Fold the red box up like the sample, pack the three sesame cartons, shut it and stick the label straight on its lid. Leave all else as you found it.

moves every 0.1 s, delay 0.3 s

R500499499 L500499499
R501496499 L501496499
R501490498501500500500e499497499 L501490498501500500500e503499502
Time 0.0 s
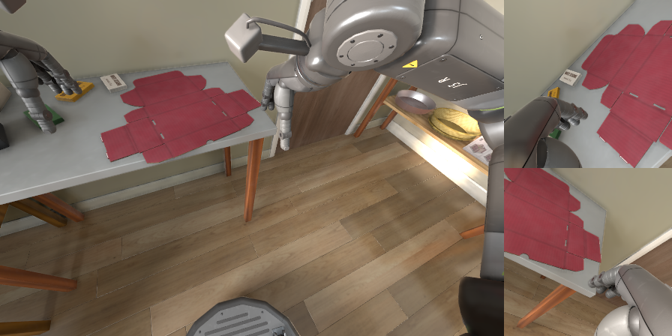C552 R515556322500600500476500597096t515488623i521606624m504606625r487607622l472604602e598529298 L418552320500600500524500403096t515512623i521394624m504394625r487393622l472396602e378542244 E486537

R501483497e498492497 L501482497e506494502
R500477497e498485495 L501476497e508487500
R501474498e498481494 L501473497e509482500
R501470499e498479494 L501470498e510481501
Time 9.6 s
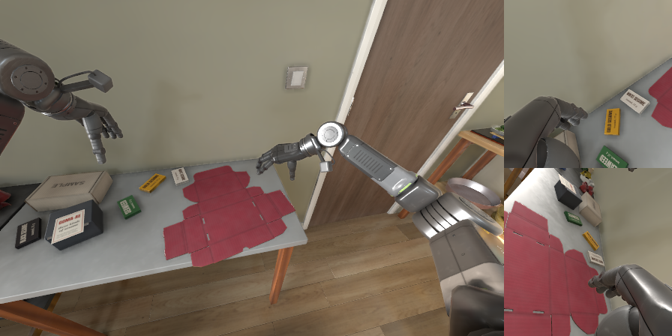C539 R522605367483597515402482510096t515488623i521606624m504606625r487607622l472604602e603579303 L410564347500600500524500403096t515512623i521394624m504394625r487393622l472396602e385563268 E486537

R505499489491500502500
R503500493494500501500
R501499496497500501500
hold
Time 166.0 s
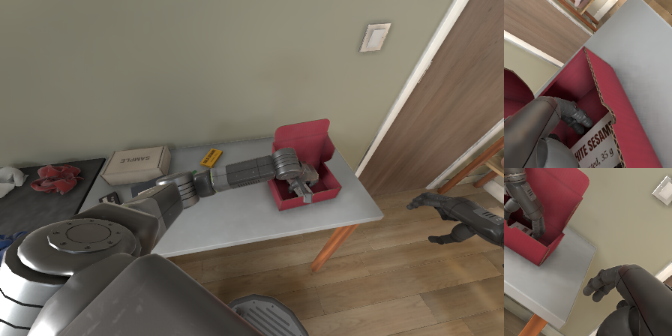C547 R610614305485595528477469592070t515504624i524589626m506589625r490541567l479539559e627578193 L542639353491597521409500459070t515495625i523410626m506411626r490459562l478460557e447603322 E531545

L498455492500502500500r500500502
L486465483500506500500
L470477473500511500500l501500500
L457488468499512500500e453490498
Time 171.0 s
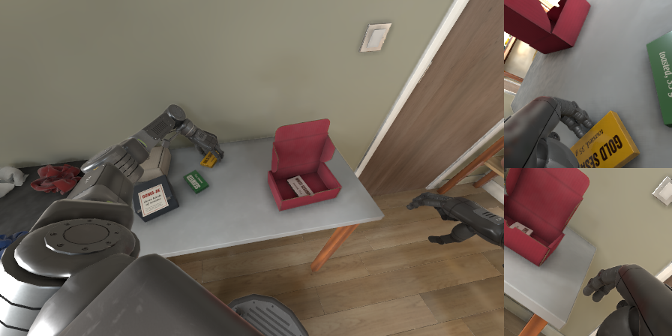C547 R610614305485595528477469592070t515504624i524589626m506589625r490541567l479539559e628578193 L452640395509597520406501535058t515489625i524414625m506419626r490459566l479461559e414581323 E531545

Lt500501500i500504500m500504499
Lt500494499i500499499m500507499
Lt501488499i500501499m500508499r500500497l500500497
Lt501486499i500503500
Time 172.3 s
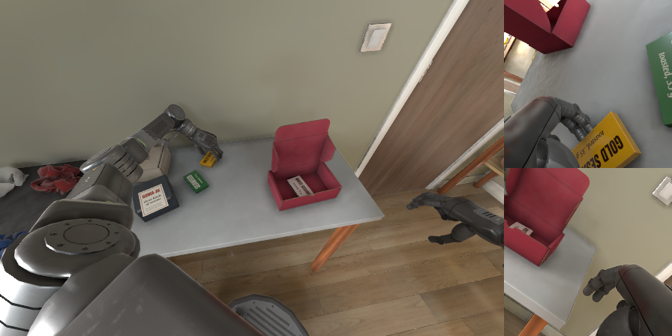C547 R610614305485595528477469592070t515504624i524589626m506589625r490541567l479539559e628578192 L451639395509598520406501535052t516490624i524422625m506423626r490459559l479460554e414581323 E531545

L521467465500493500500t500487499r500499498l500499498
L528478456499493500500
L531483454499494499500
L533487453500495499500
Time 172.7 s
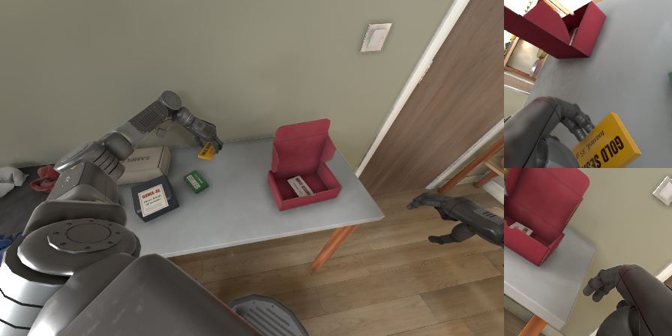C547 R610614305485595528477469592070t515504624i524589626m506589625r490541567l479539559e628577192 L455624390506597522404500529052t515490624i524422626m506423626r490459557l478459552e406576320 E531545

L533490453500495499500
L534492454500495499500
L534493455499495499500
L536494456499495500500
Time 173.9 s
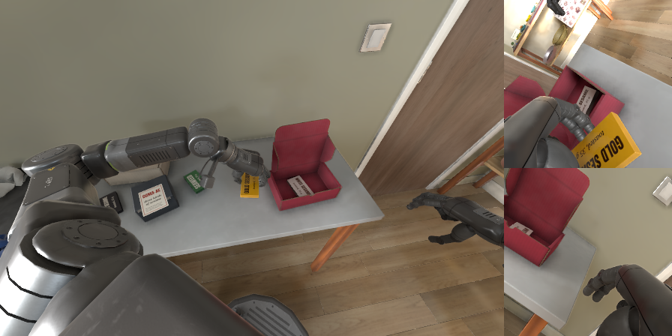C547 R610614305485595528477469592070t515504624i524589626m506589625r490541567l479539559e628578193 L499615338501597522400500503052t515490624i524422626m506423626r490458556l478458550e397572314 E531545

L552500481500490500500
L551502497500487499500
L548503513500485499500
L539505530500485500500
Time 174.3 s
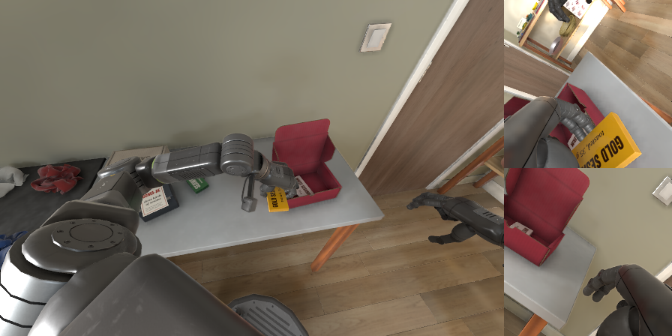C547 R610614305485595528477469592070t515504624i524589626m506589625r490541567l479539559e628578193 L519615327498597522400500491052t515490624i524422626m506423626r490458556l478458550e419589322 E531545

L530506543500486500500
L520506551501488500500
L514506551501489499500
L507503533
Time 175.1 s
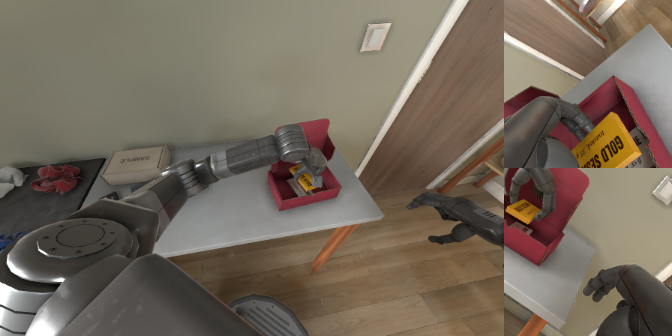C547 R610614305485595528477469592070t515504624i524589626m506589625r490541567l479539559e627577192 L543619350491598520409500460052t515489624i524422626m506423626r490458556l478458550e450596327 E531545

hold
hold
L499514503
L498528506500499500500
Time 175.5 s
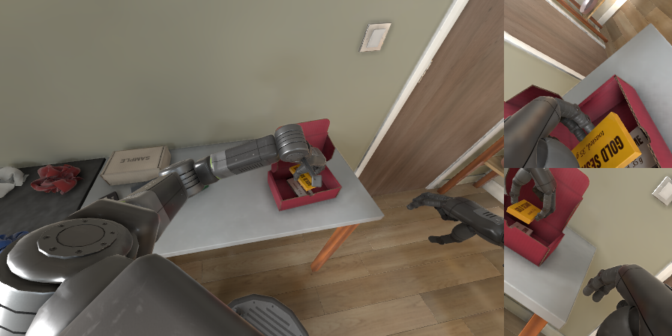C547 R610614305485595528477469592070t515504624i524589626m506589625r490541567l479539559e627577192 L542619351491597520409500459052t515489624i524422626m506423626r490458556l478458550e450596327 E531545

L498535505
L499531502
L499523500
L499514499
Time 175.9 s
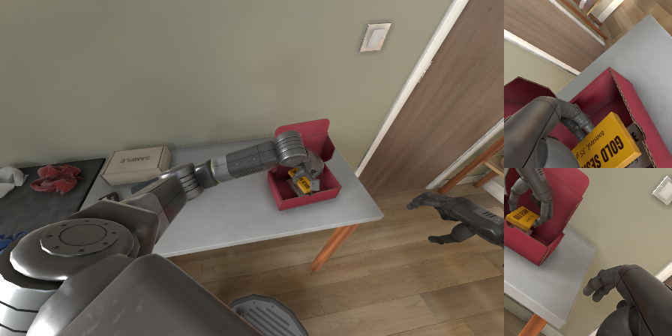C547 R610614305485595528477469592070t515504624i524589626m506589625r490541567l479539559e627578193 L542626353491598520409500458052t515489624i524422626m506423626r490458556l478458550e449598326 E531545

L499506499
hold
hold
hold
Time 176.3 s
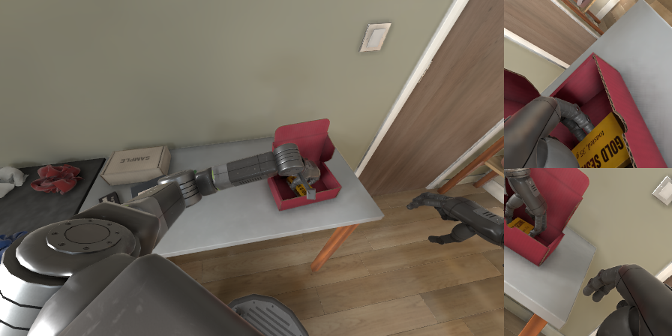C547 R610614305485595528477469592070t515504624i524589626m506589625r490541567l479539559e627578193 L542636353490597520409500458052t515490624i524422626m506423626r490458556l478458550e448602323 E531545

Le501504497
Le503510492
Le505513489
hold
hold
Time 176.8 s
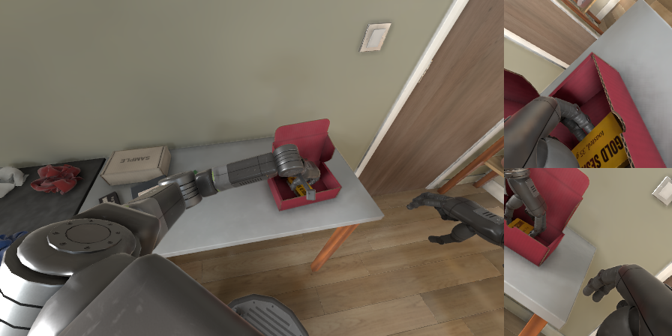C547 R610614305485595528477469592070t515504624i524589626m506589625r490541567l479539559e627578193 L542635353491597520409500458052t515490624i524422626m506423626r490458556l478458550e448603322 E531545

hold
Lt500492500i500502500m500506499r500499500
Lt500498500i500501500m500502500r500499500
Lt500501500i500499500m500499500r500501500
Lt500501500i500498500m500498500r500501500
Lt500502500i500497500m500498500
Lt500502500i500497500m500497500
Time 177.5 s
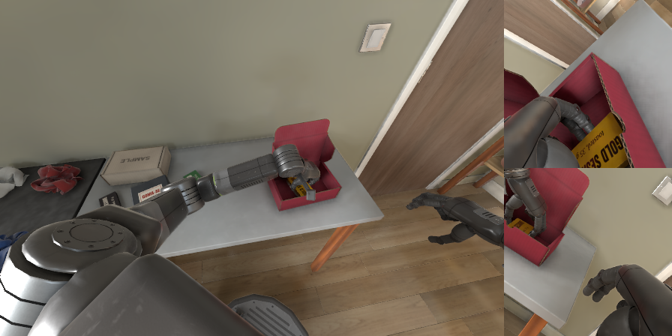C547 R610614305485595528477469592070t515504624i524589626m506589625r490541567l479539559e627578193 L542636353491597520409500458053t516491625i524422626m506423626r490457556l478458550e450606320 E531545

Lt500506500i500492500m500491500r500501502l500501501
Li500491500m500490500r500501504l501502505
Lt500503500i500493500r500501507l500501504
Lt499500500l501502504
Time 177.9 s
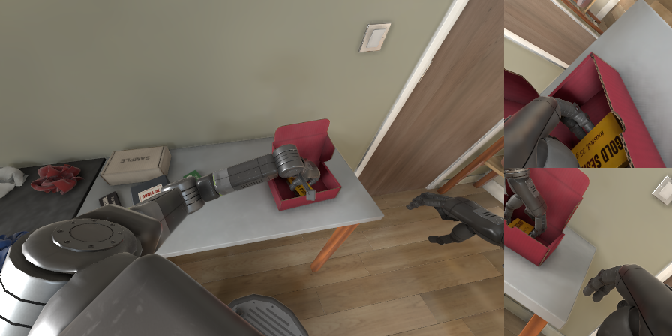C547 R610614305485595528477469592070t515504624i524589626m506589625r490541567l479539559e627578193 L542636353491597520409500458058t516493625i524419626m506420626r490458556l478458550e450606320 E531545

Lr500501504l500501504
Lr500500502l501501504
L499493499t500499500r500500502l500500503
L499477497r500500502
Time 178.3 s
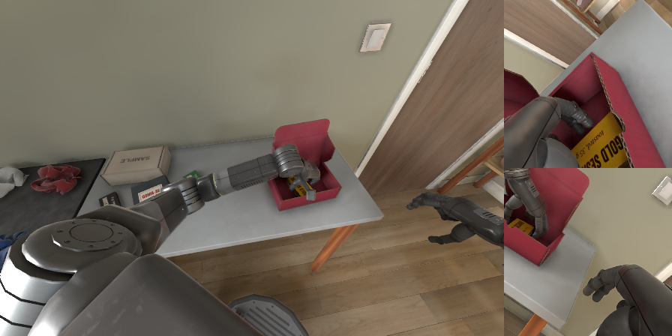C547 R610614305485595528477469592070t515504624i524589626m506589625r490541567l479539559e627578193 L542636353491597520409500458071t515497625i524411626m506411626r490460562l478460555e450606320 E531545

L500460495l500500501
L498452495r500500501
L494450496500499500500
L485451497500498500500
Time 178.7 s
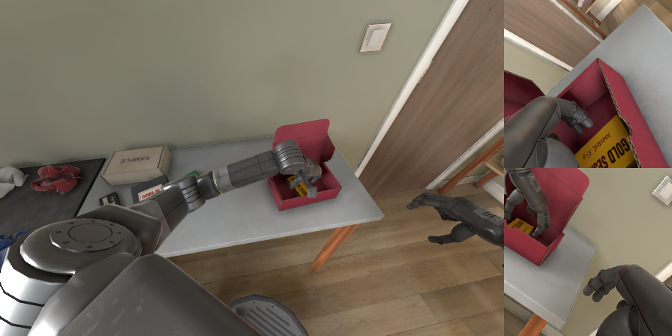C547 R610614305485595528477469592070t515504624i524589626m506589625r490541567l479539559e627578193 L543630352491597520409500458070t515496625i524411626m506411626r490460565l478461559e450605321 E531545

L477452496500498500500
L469455495500498500500
L464458494500498500500
L460461494499498500500
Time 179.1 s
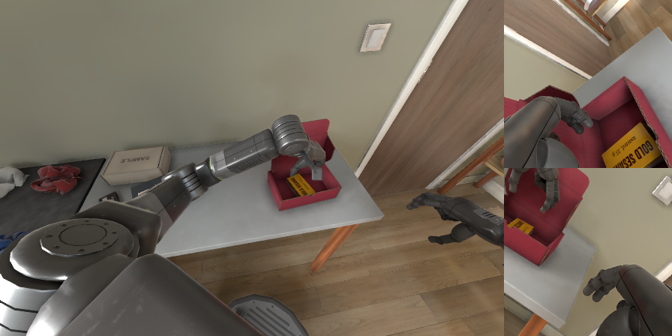C547 R610614305484595528477469592070t515504624i524589626m506589625r490541567l479539559e627578193 L539610351491597520410500456070t515496625i524411626m506411626r490460566l478461559e452599326 E531545

L457465494499498501500
L454469494500498501500e465478506
L451475494500498500500e455476502
L448484495499498500500e449481494
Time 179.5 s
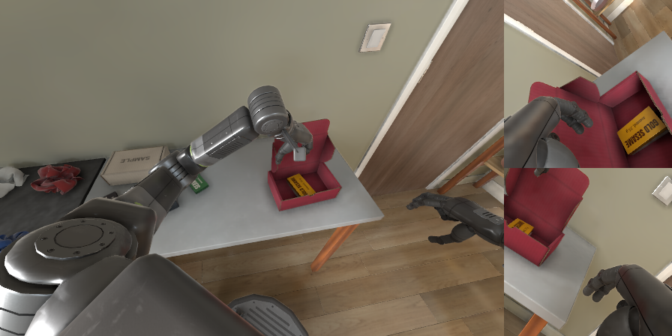C547 R610614305485595528477469592070t515504624i524589626m506589625r490541567l479539559e627578193 L525593348490597520411501454070t515496625i524411626m506411626r490460566l478461559e445592329 E531545

L446491497499498500500
L446498501499498500500
L446502505499498500500
L449504509500498501500e444487466
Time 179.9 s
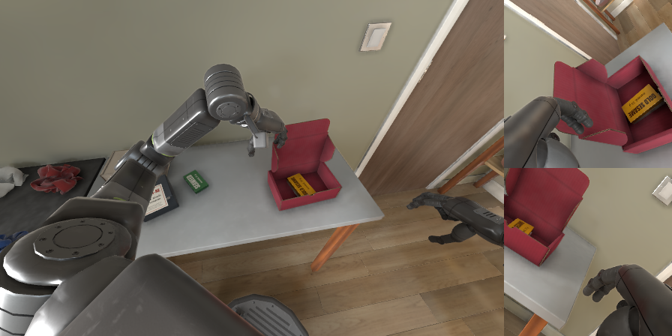C547 R610614305484595528477469592070t515504624i524589626m506589625r490541567l479539559e627577192 L504584346490597520413501452070t515496625i524411626m506411626r490460566l478461559e428584329 E531545

L453504510e452488464
L456504511500499500500e467502466
L457504512500499500500e481516470
L455506513e491528472
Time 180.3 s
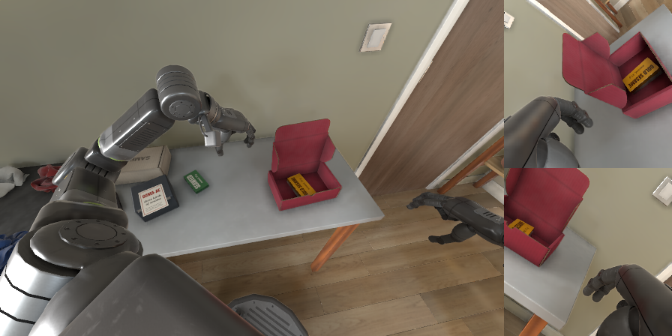C547 R610614305485595528477469592070t515504624i524589626m506589625r490541567l479539559e628578193 L483585348489597520414501449070t515496625i524411626m506411626r490460566l478461559e404578317 E531545

L451507515500498501500e495530473
L448509514
L447510513499498501500
L447510511499498501500
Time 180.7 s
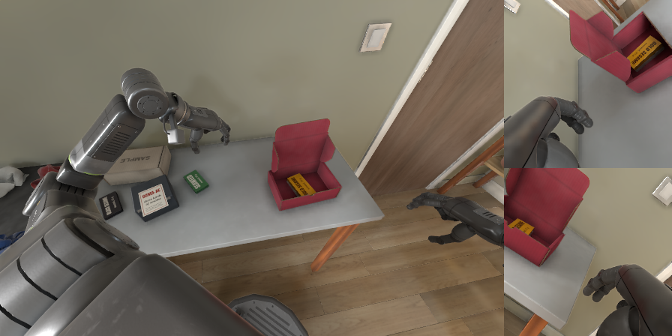C547 R610614305485595528477469592070t515504624i524589626m506589625r490541567l479539559e628578193 L465587353489597520414501449070t515496625i524411626m506411626r490460566l478461559e394583304 E531545

L447510509500498501500
L447512505500498501500
L447513501
L449513496499498500500
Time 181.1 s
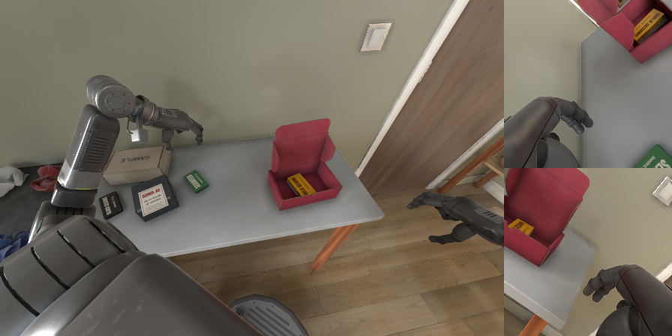C547 R610614305485595528477469592070t515504624i524589626m506589625r490541567l479539559e628577193 L443591358488598519416500446070t515496625i524411626m506411626r490460566l478461559e394594294 E531545

L449514491499498500500e497509474
L451516488500498501500e492504469
L450519486500498501500e490501466
L452521486500497501500e495504471
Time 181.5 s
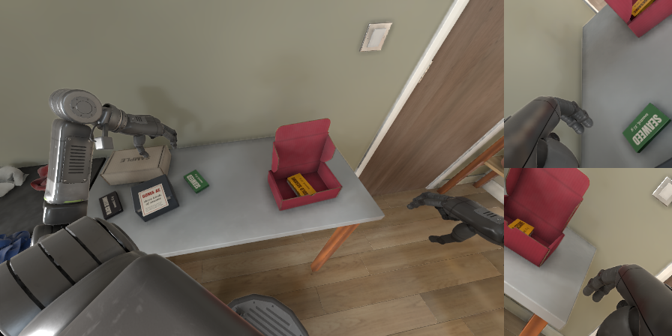C547 R610614305485595528477469592070t515504624i524589626m506589625r490541567l479539559e628577193 L422596357489598519417501445070t515496625i524411626m506411626r490460566l478461559e394600285 E531545

L453522486
L456523485499498500500
L457524484499498500500
L457526483500498501500
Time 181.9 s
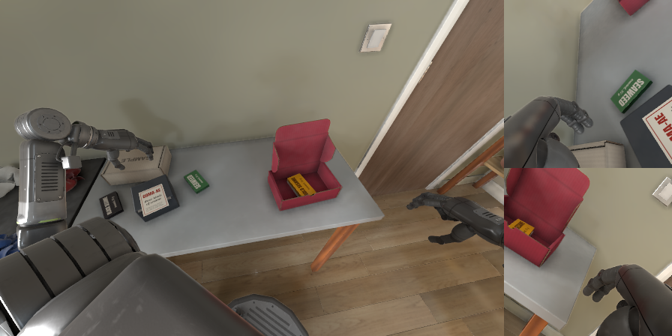C547 R610614305485595528477469592070t515504624i524589626m506589625r490541567l479539559e628578193 L401604352487597519419501442070t515496625i524411626m506411626r490460566l478461559e392602273 E531545

L458527482500498501500
L460527480
L461526478500498500500
L470520482
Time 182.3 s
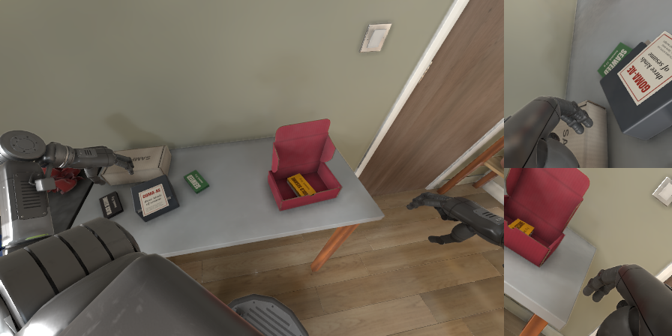C547 R610614305485595528477469592070t515504624i524589626m506589625r490541567l479539559e628578193 L383615345487597518420501440070t515496625i524411626m506411626r490460566l478461559e393605264 E531545

L485510491
hold
L502499501
hold
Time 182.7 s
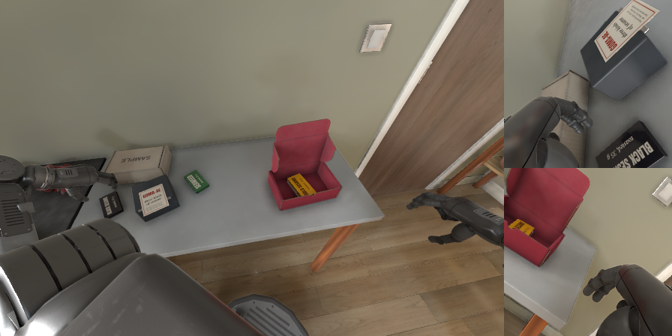C547 R610614305485595528477469592070t515504624i524589626m506589625r490541567l479539559e628578193 L369625337487598518421501438070t515496625i524411626m506411626r490460566l478461559e393606258 E531545

hold
hold
hold
hold
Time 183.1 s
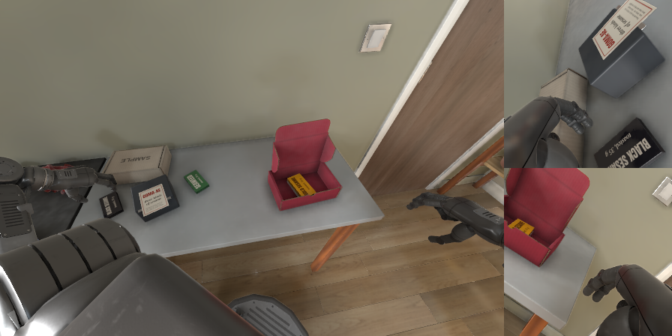C547 R610614305485595528477469592070t515504624i524589626m506589625r490541567l479539559e628578193 L368625337487597518421501438070t515496625i524411626m506411626r490460566l478461559e393606258 E531545

hold
L503518498500499501500
L505536494
L505540494499499500500
L502529498
L501516501
hold
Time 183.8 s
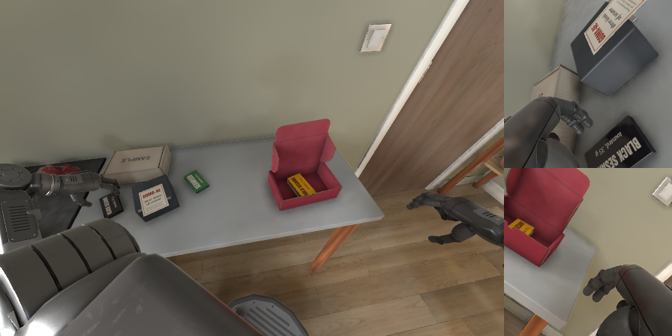C547 R610614305485595528477469592070t515504624i524589626m506589625r490541567l479539559e628578193 L369632335486597518422500438070t515496625i524411626m506411626r490460566l478461559e396609256 E531545

Li500499500
hold
hold
Lt500495500i500505500m500505500
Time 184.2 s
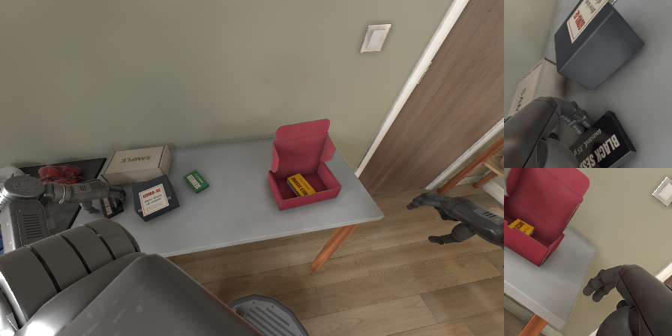C547 R610614305485595528477469592070t515504624i524589626m506589625r490541567l479539559e628578193 L369640335486597518422501437070t515496625i524411626m506411626r490460566l478461559e398611255 E531545

Lt500490500i500511500m500511500
Lt500489500i500512500m500512500
Lt500490500i500512500m500512499
Lt500502500i500512500m500501499
Li500512500
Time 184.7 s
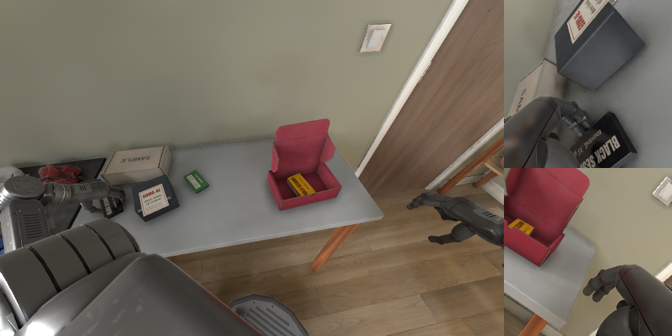C547 R610614305485595528477469592070t515504624i524589626m506589625r490541567l479539559e628578193 L370640335487597518422501437059t515490625i524414625m506418626r490460566l478461559e398611255 E531545

Li500512500
L499503499t500494500i500500499m500504500
Lt501488499i500500499m500506499r500500498l500499498
Lt501484499i500501499m500507499r500500497l501500497
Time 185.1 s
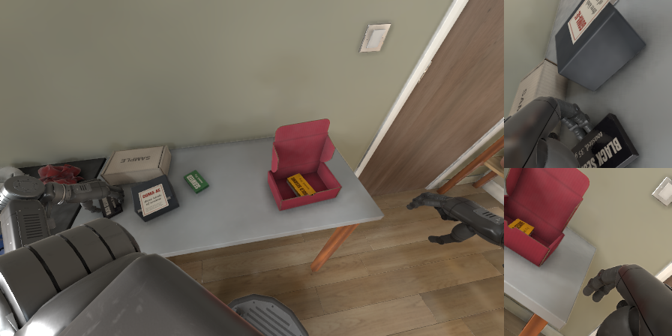C547 R610614305485595528477469592070t515504624i524589626m506589625r490541567l479539559e628578193 L370640335487597518422501437055t515491625i524421626m506420625r490460566l478461559e398611255 E531545

Lt501487499i500504500l501499497
Li500506500m500508499r500500497l501499498
Lr500500497l501500498
Ll500500498
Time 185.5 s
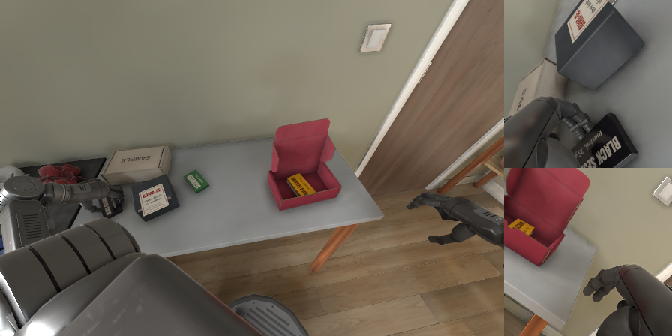C547 R610614305485595528477469592070t515504624i524589626m506589625r490541567l479539559e628578193 L370640335487597518422501437052t515488625i523420625m506421625r490460563l479461557e398611255 E531545

L500499500r500500497l500500498
L500494500
L500479500r500499497l500499498
L500460501500501500500
L495449497500504500500
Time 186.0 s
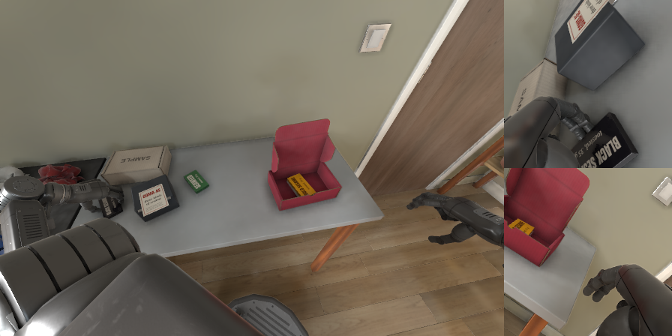C547 R610614305485595528477469592070t515504624i524589626m506589625r490541567l479539559e628578193 L370640335487597518422501437052t516488625i523421625m507421626r491460560l479460554e398611255 E531545

L487449491500508501500r499499499l500499498e473468499
L478459484500511500500e469458489
L470471476500511500500e475463488
L482484471500508500500m499508498r500499499e490483486
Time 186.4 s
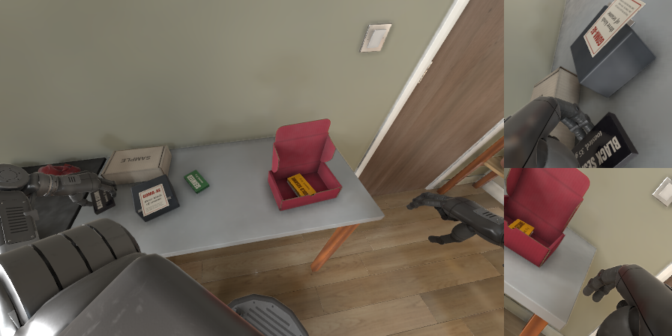C547 R610614305485595528477469592070t515504624i524589626m506589625r490541567l479539559e628578193 L369626334487597518421500439052t516488625i524421625m507421626r491459557l479459552e394606256 E531545

L511494469500505500500e503499472
L537499474499503500500e510505462
L551500483499502500500e513510467
L556500493
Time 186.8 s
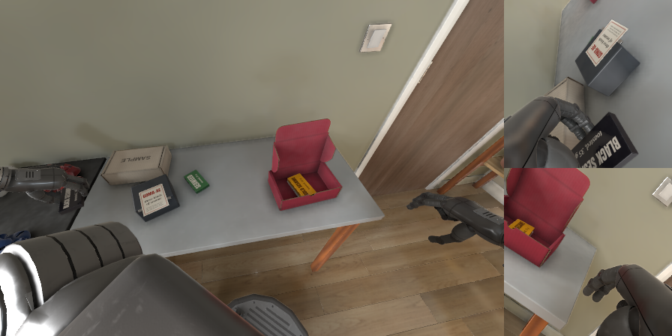C547 R610614305485595528477469592070t515504624i524589626m506589625r490541567l479539559e628578193 L360614325489597520413501450052t516488625i524421625m507422626r490458557l478458551e385594251 E531545

L556501499500501500500
L556501503
L554501505500501499500
L554501507
